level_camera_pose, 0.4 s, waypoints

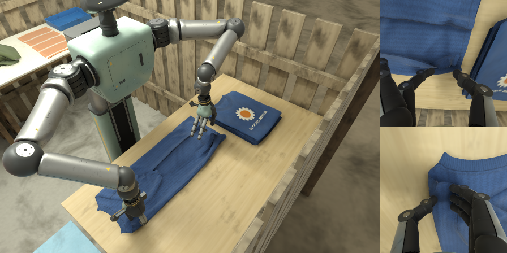R -231 1033 478, -1 100 0, -71 -1 70, 24, tips 0 -22 145, 23 20 147, 0 20 146, -23 20 146. L 75 960 920, 14 98 -11, 64 -1 77, 36, tips 0 28 145, 23 -102 129, 0 -26 146, -23 -103 129. Base. Camera 1056, -1 72 69, 100 2 0
R442758369499600500429499570024t500500500i500500500m500500500r500500500 L519740480514598489564499577036t500500500i500500500m500500500r500500500 B500500500

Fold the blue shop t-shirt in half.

R443758369r500499500
